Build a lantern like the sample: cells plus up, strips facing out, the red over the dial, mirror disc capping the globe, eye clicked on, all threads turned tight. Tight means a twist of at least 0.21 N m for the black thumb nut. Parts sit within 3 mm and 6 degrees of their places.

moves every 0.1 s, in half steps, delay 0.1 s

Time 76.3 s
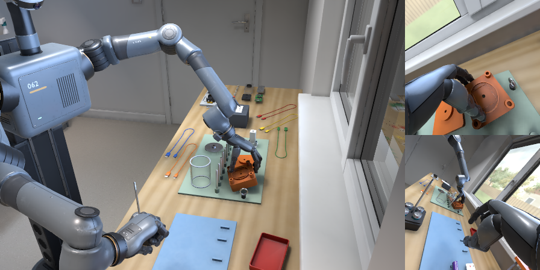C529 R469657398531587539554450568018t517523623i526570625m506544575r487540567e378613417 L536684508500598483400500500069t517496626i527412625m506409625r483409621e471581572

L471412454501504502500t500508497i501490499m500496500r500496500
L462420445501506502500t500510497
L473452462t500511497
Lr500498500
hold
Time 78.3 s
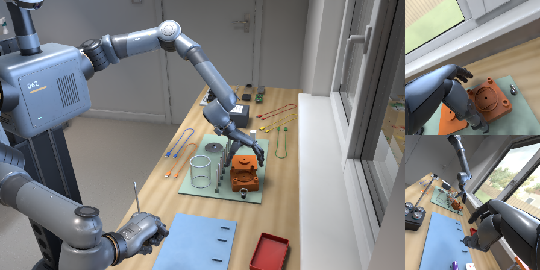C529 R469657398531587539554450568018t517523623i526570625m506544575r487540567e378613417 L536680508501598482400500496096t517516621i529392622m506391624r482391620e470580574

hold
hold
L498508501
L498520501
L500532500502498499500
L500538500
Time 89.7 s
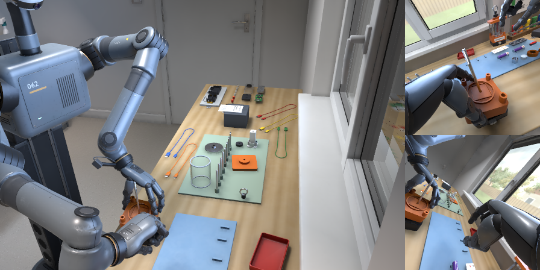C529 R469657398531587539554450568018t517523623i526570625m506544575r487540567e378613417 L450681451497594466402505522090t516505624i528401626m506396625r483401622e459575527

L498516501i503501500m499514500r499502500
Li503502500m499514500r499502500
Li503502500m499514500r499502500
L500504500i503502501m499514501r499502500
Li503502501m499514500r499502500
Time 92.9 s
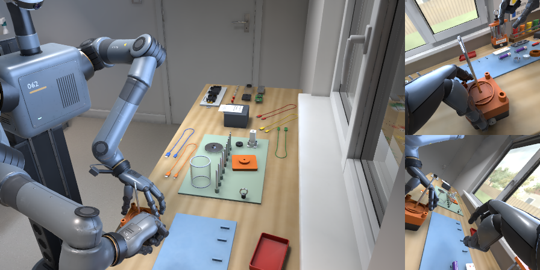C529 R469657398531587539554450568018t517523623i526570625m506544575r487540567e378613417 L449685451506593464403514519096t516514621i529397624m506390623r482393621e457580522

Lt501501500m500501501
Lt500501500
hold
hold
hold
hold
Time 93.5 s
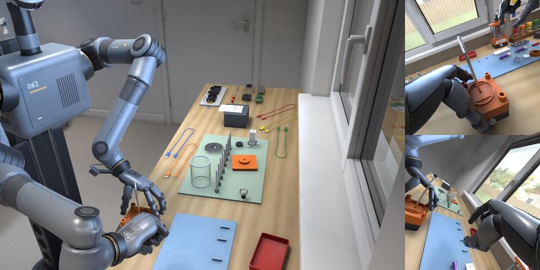C529 R469657398531587539554450568018t517523623i526570625m506544575r487540567e378613417 L449685451506593464403514519096t517515621i529396624m506390624r482391620e457580522

hold
hold
L498488501
L498474501
L500458500
L501448502
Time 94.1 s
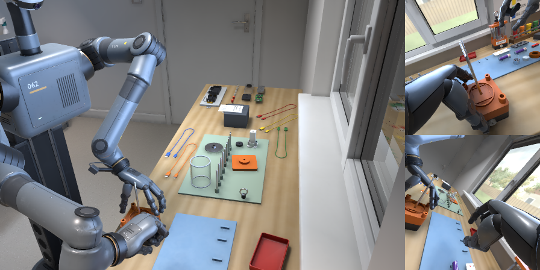C529 R469658398531587539554450568018t517523623i526570625m506544575r487540567e378613417 L449682451506593464403514519096t517516621i529396624m506390624r482391620e457578523

L501454502
L503468501
L500484500
hold
hold
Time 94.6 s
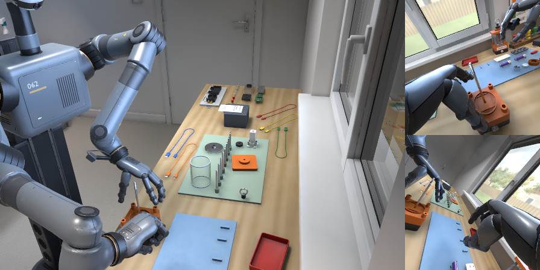C529 R469657398531587539554450568018t517523623i526570625m506544575r487540567e378613417 L449672452506593464403514519096t517516621i529396624m506390624r482391620e457571526

hold
Lm500501500
L501500502t500499500m500517500r501508502
Lt500498501i500497499m500548487r503533498
Lt500498501i500498499m500560464r505561476
L500500500t500498501m500544456r504558452
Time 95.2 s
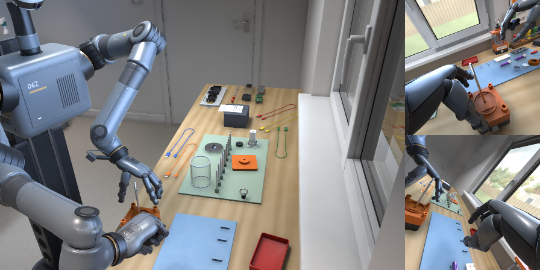C529 R469658398531587539554450568018t517523623i526570625m506544575r487540567e378613417 L449672452506593464403514519088t517515621i529396624m506424619r484413621e457571527

Lm500519469r502533452
Lm500505487r500509470
Lm500502493
Lr500500496
L505498506501496502500t500495502i500503500m500500496r500500498
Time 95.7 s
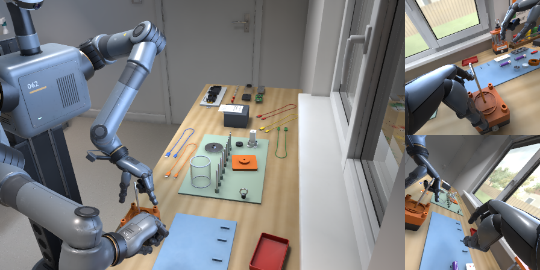C529 R469657398531587539554450568018t517523623i526570625m506544575r487540567e378613417 L449672452506593464403514519069t517513622i529399625m506456577r487460569e457571527

L514494515501492502500t500489502i499509500
L530490534501486502500i499509500
L546490558499478503500t499490500i499507498
L560490573497472504500t499489500i499507499
L566492581497468504500t500490500i499510500
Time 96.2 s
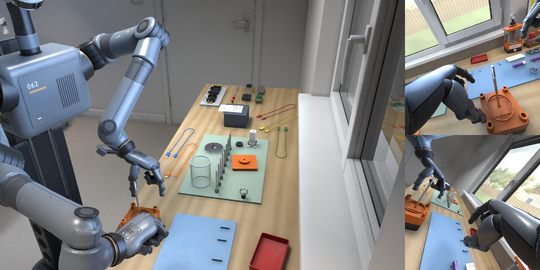C529 R469658398531587539554450567018t517523623i526570625m506544575r487540567e378613417 L457670461509593464401512506050t517500624i527410625m506456575r487460567e460569532

L570494584500466504500t500488500i499513500
L570496584500466504500t500490500i499512500
L570496584497466504500t500491500i499512500e513488563
L570496584497466504500t500492500i499505500
L569496582497466504500t500493500i499505500
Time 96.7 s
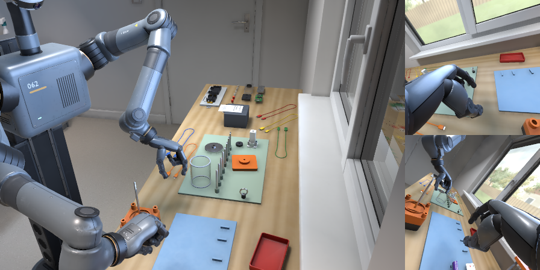C529 R469658398531587539554450568018t517523623i526570625m506544575r487540567e378613417 L477669483516593466403507475026t517485624i526428625m506456575r487460567e465566550

L569498582499466503500t500503500
L569498582498466501500t500498499i499508498m500500499r500500499
L569498582496466502500t500498500i500501500m500501500
L570500584496466502500i500502500m500501500
L569500582496466502500t501491499i500506499m500500498r500500498
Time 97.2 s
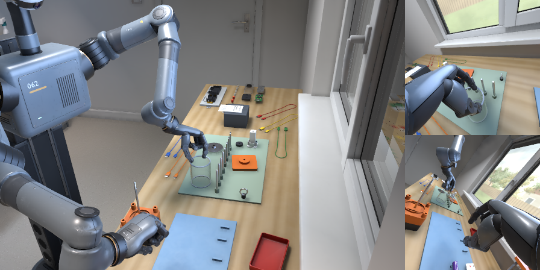C529 R469658398531587539554450568018t517523623i526570625m506544575r487540567e379613417 L496668506523592469416504446019t517480624i525433624m506456575r487460566e466565568

L569500582496466502500t500499500i500498500m500499500r500500501e495518563
L568500580496466502500t500499500r500500501e494520561
L569502582496466502500e493516550
L571502583496466502500m500500501e493510537
L571502583496466502500e493512532
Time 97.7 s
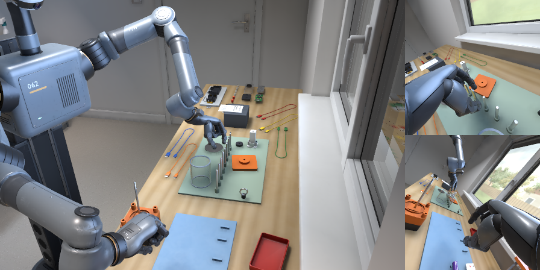C529 R469657398531587539554450568018t517523623i526570625m506544575r487540567e378613417 L515669528530592474437499423017t517477624i526431625m506456575r487460567e465569584

L570502580496468500500e495524536
L569504582497468499500e497526530
L570506584497466499500
L571506581495466498500
L568508580495466498500
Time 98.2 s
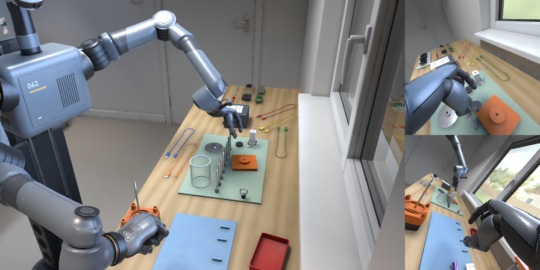C529 R469657398531587539554450568018t517523623i526570625m506544575r487540567e378613417 L534670551537591481463496407017t517477624i526431625m506456575r487460567e464574592

L565512579497468499500
L563514576497470499500
L554516561496476497500
L534518539498484496500
L517514521499492498500
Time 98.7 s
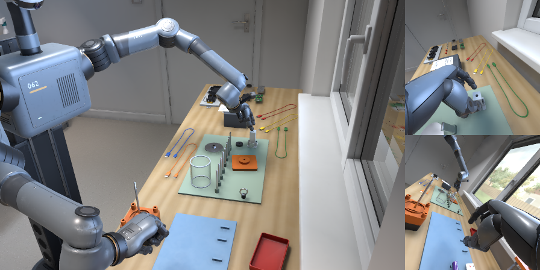C529 R469658398531587539554450568018t517523623i526570625m506544575r487540567e378613417 L551674570542590488489492401017t517477624i526431625m506456575r487460567e466581591

L505506506500496500500
hold
hold
hold
hold
L496512502
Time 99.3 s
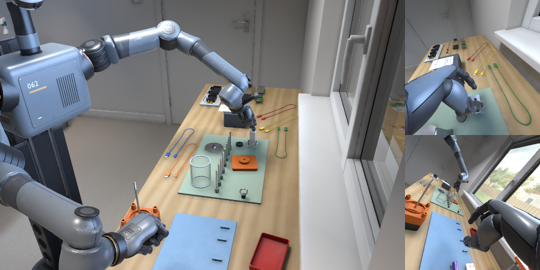C529 R469657398531587539554450568018t517523623i526570625m506544575r487540567e378613417 L552675571542590489492492401017t517477624i526431625m506456575r487460567e467583589

L496526500
L496538500
L495542498
L496542500501500497500
L498538501
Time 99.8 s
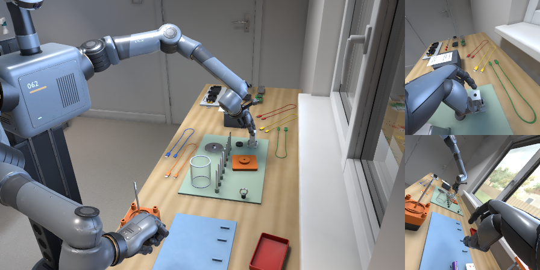C529 R469657398531587539554450568018t517523623i526570625m506544575r487540567e378613417 L551682571542590489492492401017t517477624i526431625m506456575r487460567e468586587

L498534501e506516484
L500526500e504510485
L500514500
hold
L498500501
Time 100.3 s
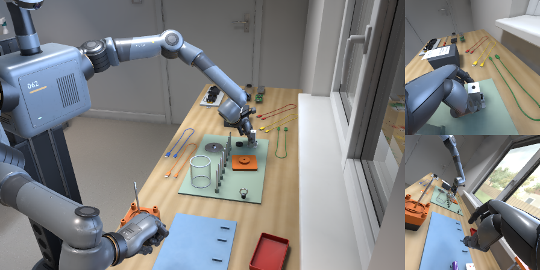C529 R469658398531587539554450568018t517523623i526570625m506544575r487540567e378613417 L551690571543590490492493401017t517477624i526431625m506456575r487460567e469590584

Lt500497500i500502500
Lt500491500i499507500
Lt500491500i499509500
Lt500496499i500503499m500500499r500500499
Lt501494498i500505498m500500497r500500497
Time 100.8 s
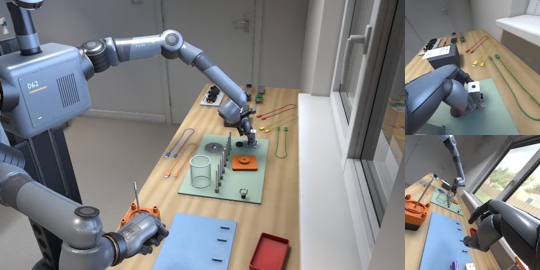C529 R469658398531587539554450568018t517523623i526570625m506544575r487540567e378613417 L551690571543590490492493401010t517472624i525436625m506456575r487460567e469590584

Lt501490496i499509496
Lt501490497m500500497r500500497
Lt501490497i499510497m500500497r500500497
Lt502490498m500500497r500500497
Lm500500497r500500497
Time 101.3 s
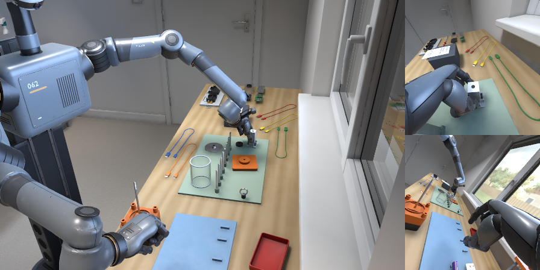C529 R469658398531587539554450568018t517523623i526570625m506544575r487540567e378613417 L551690571543590490492493401008t516471623i525436624m506456571r487459562e469590584

Lm500500497r500500497
L500496500
L500486500m500500497r500499497
L499472498500502500500
L490450489500504500500m500500497
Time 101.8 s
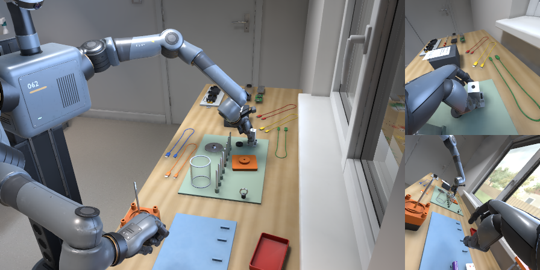C529 R469658398531587539554450568018t517523623i526570625m506544575r487540567e378613417 L551688571543590490492493401008t516470623i525436624m506456566r487459558e469590584

L480432477500508500500t503490498r500499499
L464428458500516500500
L452432441500520500500
L444440431498524501500
L441446429499526503500
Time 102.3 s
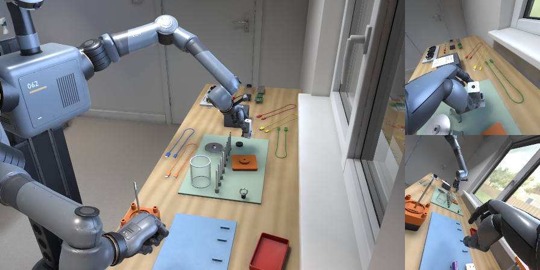C529 R469657398531587539554450568018t517523623i526570625m506544575r487540567e379613417 L542671561542589484479493403008t517470623i525436624m506456564r486458557e465578592

L440452427501526502500
L438454423500526500500
L437458421500526500500e490474503
L438460423500526500500e492474497
L436462422500528500500
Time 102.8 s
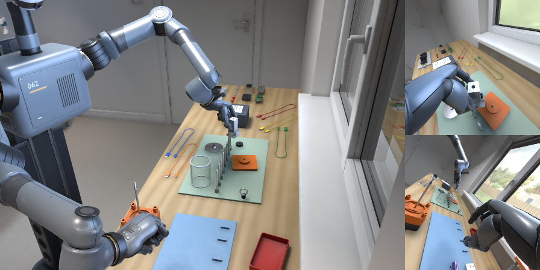C529 R469657398531587539554450568018t517523623i526570625m506544575r487540567e379613417 L525659541536590475456493411008t517470623i525436624m506456564r486458557e461570596

L436464422499528503500
L436466422499528503500
L437468420500528500500
L437470420500528500500e504480471
L435470421500528500500e504478467
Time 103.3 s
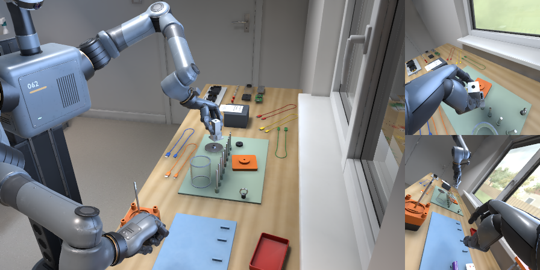C529 R469657398531587539554450568018t517523623i526570625m506544575r487540567e378613417 L508649519529590466434493425008t517470623i525436624m506456564r486458557e460566593

L435472421500528500500e505480464
L434472419499528503500e506482462
L435474421499528503500e506484457
L435476421498528501500e506484453
L436476418500528500500e504484449
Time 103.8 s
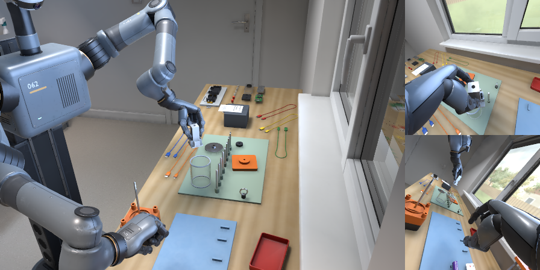C529 R469657398531587539554450568018t517523623i526570625m506544575r487540567e378613417 L488642495518590460416492446008t517470623i525436624m506456564r486458557e462560580

L436478418500528500500e502484445
L434480419498528501500e500486445
L434480419498530501500
L436484418500530500500
L436486418500530500500
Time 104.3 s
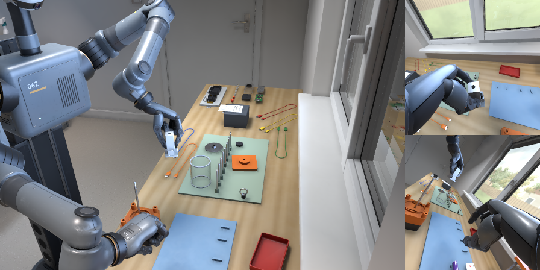C529 R469657398531587539554450568018t517523623i526570625m506544575r487540567e378614417 L470636473506590457405493471008t517470623i525436624m506456564r486458557e462556564

L433490417498528501500
L434494419498528501500e490496434
L437502421498528501500
L444510430498526501500
L461520452500518500500
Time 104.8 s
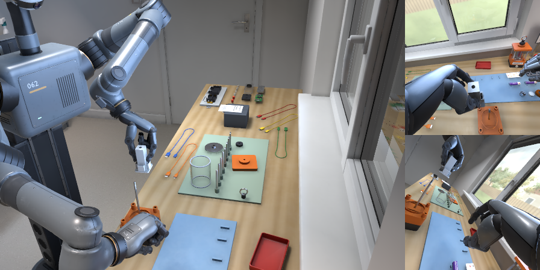C529 R469657398531587539554450568018t517523623i526570625m506544575r487540567e379613417 L453636453496590456400492494008t517470623i525436624m506456564r486458557e460556549

L479522475500510500500
L492514493
L500504500
L501500502
hold
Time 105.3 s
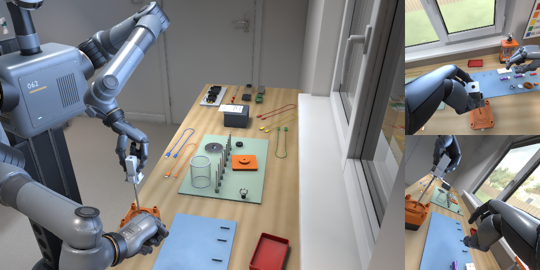C529 R469658398531587539554450568018t517523623i526570625m506544575r487540567e379613417 L449639448493590457400492500008t517470623i525436624m506456564r486458557e460558542

hold
hold
L498500501499496503500
L496500502499494503500
L498504501501496502500
L500508500
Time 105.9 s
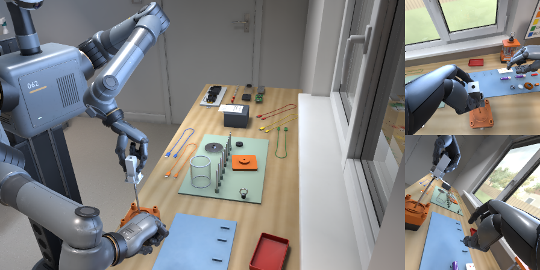C529 R469657398531587539554450568018t517523623i526570625m506544575r487540567e379613417 L449639448493590456400491498008t517470623i525436624m506456564r486458557e460559542

L500510500
L498510501
L498510501
L498510501
L500510500
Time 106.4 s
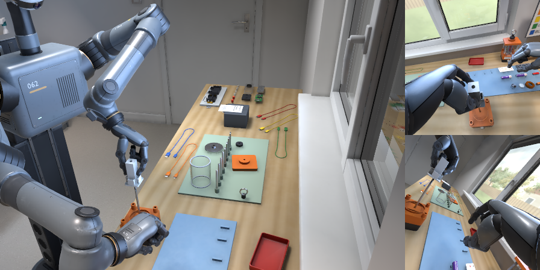C529 R469658398531587539554450568018t517523623i526570625m506544575r487540567e379613417 L449642448493590457400491497008t517470623i525436624m506456564r486458557e460560541

L500510500
L500510500
L501510502
L499510503
L498510501
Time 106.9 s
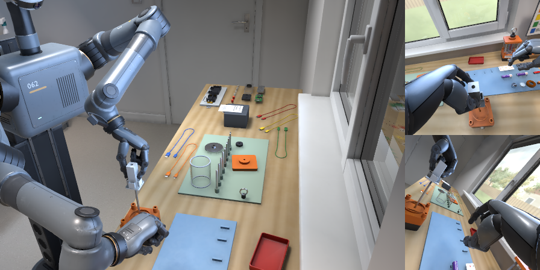C529 R469658398531587539554450568018t517523623i526570625m506544575r487540567e379613417 L449645448493590457400491497008t517470623i525436624m506456564r486458557e460561540

L500510500
L500510500
L500510500
L498510501
L498510501
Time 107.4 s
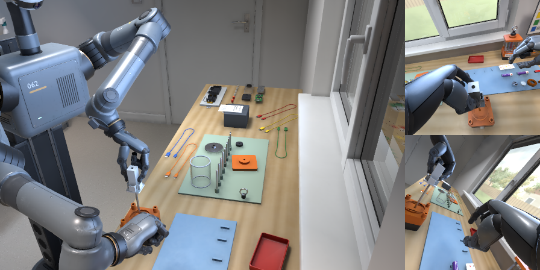C529 R469658398531587539554450568018t517523623i526570625m506544575r487540567e379613417 L449648448493590457400491497008t517470623i525436624m506456564r486458557e460563539

L500510500
L500506500
hold
hold
hold
L500516500
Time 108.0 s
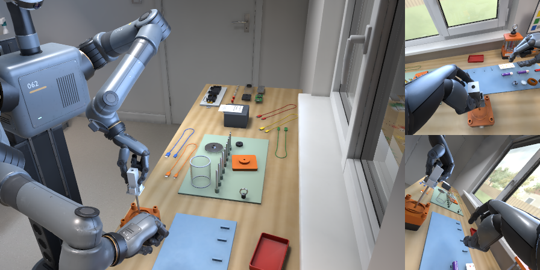C529 R469658398531587539554450568018t517523623i526570625m506544575r487540567e379613417 L449650448493590457400491497008t517470623i525436624m506456564r486458557e460564538

L500534500
L501552502t503490497m500499499r500499500
L500564500498498501500e499528474
L500572500
L498570501
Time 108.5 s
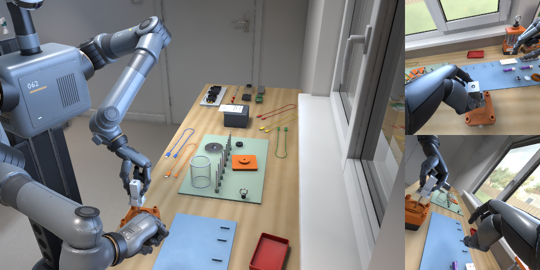C529 R469658398531587539554450568018t517523623i526570625m506544575r487540567e378613417 L449662448493590456401490497009t517470623i525436624m506455563r486457556e461569534

L499556503
L498540501
L500520500
hold
L498500501
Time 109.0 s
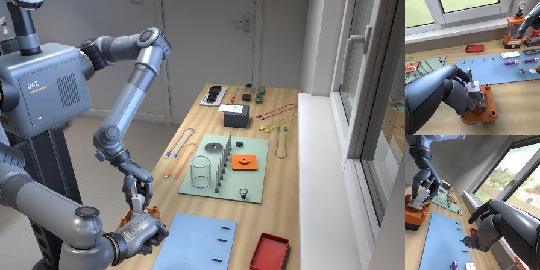C529 R469658398531587539554450568018t517523623i526570625m506544575r487540567e378613417 L449674448493590456401490496009t517470623i525436624m506455563r486457557e461576529

hold
hold
hold
L500498500502502499500
L500498500501504497500
L500500500500504496500
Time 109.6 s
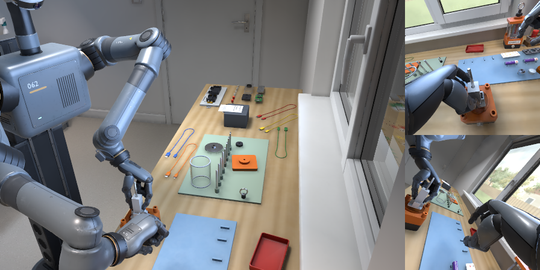C529 R469658398531587539554450568018t517523623i526570625m506544575r487540567e378613417 L449674448493590457401491497009t517470623i525436624m506455563r486457557e461576529

L501506502
L501508502
L500510500
L500510500
L500510500
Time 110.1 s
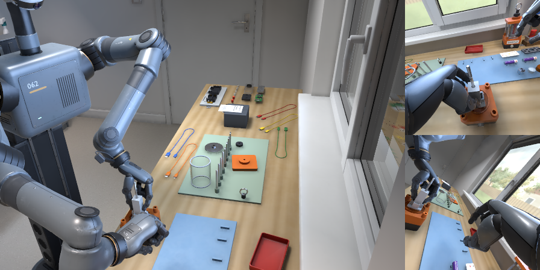C529 R469658398531587539554450568018t517523623i526570625m506544575r487540567e378613417 L449675448494590457400492499009t517470623i525436624m506455563r486457557e460577528

L498508501
L498510501
L500498500
hold
L500500500
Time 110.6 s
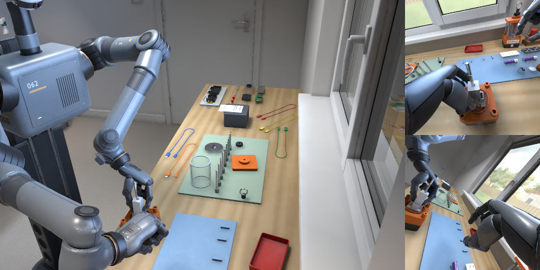C529 R469657398531587539554450568018t517523623i526570625m506544575r487540567e378613417 L449676448494590457400493499009t518470623i525436624m506455563r486457557e460578528

hold
hold
hold
L502500499
L504502498
L506502499
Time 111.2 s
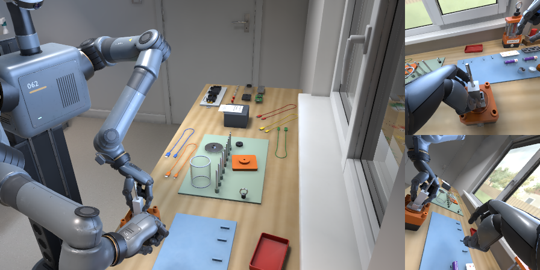C529 R469657398531587539554450568018t517523623i526570625m506544575r487540567e378613417 L449676448494590457400492499009t518471623i525436624m506455563r486457557e460578528

L506502499
hold
L504502500
L501504502
L498504501
L496504502
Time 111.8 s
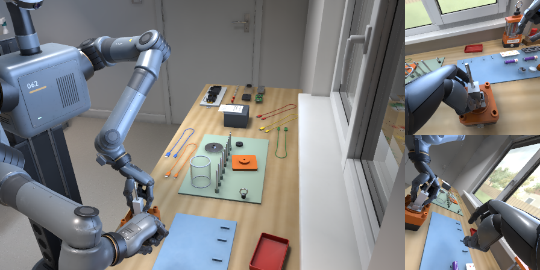C529 R469657398531587539554450568018t517523623i526570625m506544575r487540567e378613417 L449677448494590457400493499009t517471623i525437624m506455563r486457557e460578528

hold
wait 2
L498502501
Lt501489497
hold
hold
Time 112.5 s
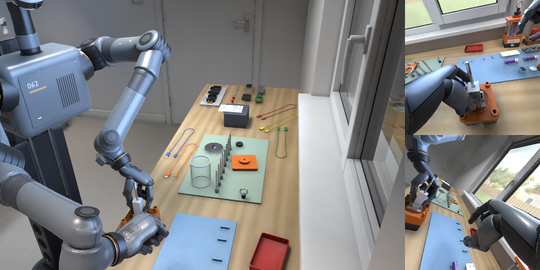C529 R469657398531587539554450568018t517523623i526570625m506544575r487540567e379613417 L449677448494590457400493498009t517471623i525436624m506455563r486457557e460578528

Lt501495499i500505499
Lt501500500i500501500
Lt500501500i500499500
Lt500502500i500499500
Lt500502500i500498500
Lt500502500
Li500498500
Li500498500
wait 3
L500486500
L500468500i500498500
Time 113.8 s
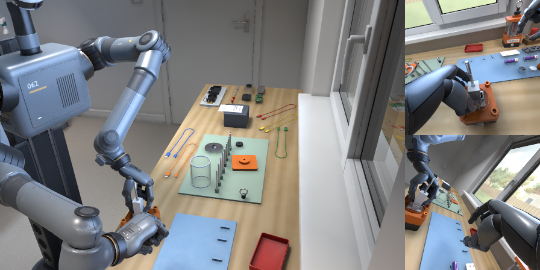C529 R469657398531587539554450568018t517523623i526570625m506544575r487540567e378613417 L449677448494590457400493499014t517474623i525433624m506455563r486457557e460578528

L500448500t500501500i500499500m500501502r500501502
L504436503500498500500t500498501i500501501m500501512r500503510
L516444523502488499500t500496501i500503501
L533462549506478499500
L549482569509468500500t500498499i500503499
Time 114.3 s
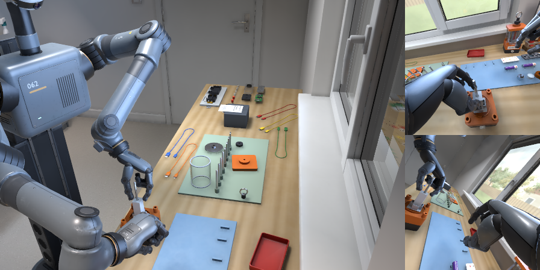C529 R469657398531587539554450568018t517523623i526570625m506544575r487540567e378613417 L450665450496590457400493495012t517473624i525433625m506456572r487460564e461571533

L558494583511462499500t500493498i499507498m500500499r500500499
L561500588511460499500t499500500i500502500m500501500r500500501
L563502589513460500500
L562506590513460500500t500503501m500500501r500500501e509492542
L563506589512458501500
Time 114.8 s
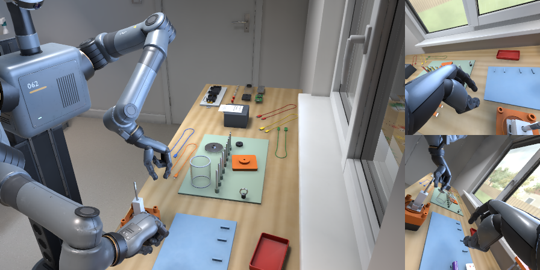C529 R469657398531587539554450568018t517523623i526570625m506544575r487540567e379613417 L466662472508594466408495462006t517470623i525437625m506457575r487460567e465567545

L563504589511458504500
L563506589511458504500
L563508589512460503500
L562506588512460506500
L562506588510458506500
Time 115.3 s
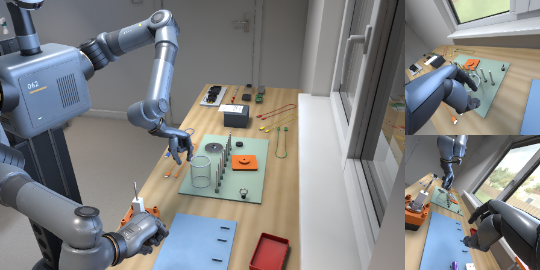C529 R469657398531587539554450568018t517523623i526570625m506544575r487540567e378614417 L483664496516597480428498430008t517471624i525437625m506456575r487460567e467568558

L563508589510458506500
L565508588510460506500
L565506588508460507500e501508535
L563508589508460507500
L563508589508460507500
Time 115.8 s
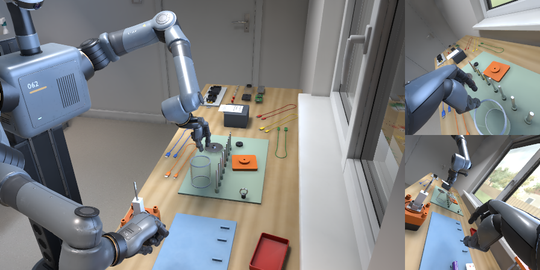C529 R469658398531587539554450568018t517523623i526570625m506544575r487540567e378613417 L500666520514599494460500408008t517471624i525437625m506456575r487460567e468570570

L563510589507460510500
L564510587504460509500
L563512585504462509500
L557510577504466509500
L541510558503474505500
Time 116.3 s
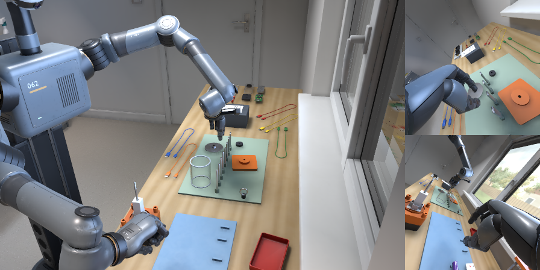C529 R469657398531587539554450568018t517523623i526570625m506544575r487540567e379613417 L518669544505600503496503400008t517471624i525437625m506456575r487460567e469576577

L525508537502484504500
L511504517501492502500
hold
L500500500
L500500500
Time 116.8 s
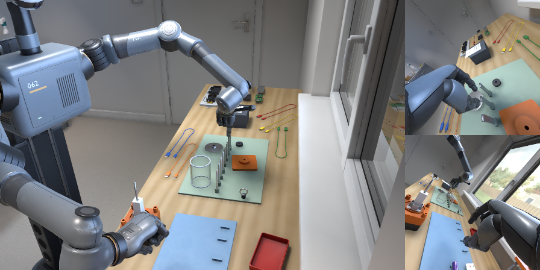C529 R469658398531587539554450568018t517523623i526570625m506544575r487540567e379613417 L524671554501600505510505401008t517471624i525437625m506456575r487460567e470581577

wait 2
L502508499
L502520499499502498500
L500528500
L500532500
L500528500
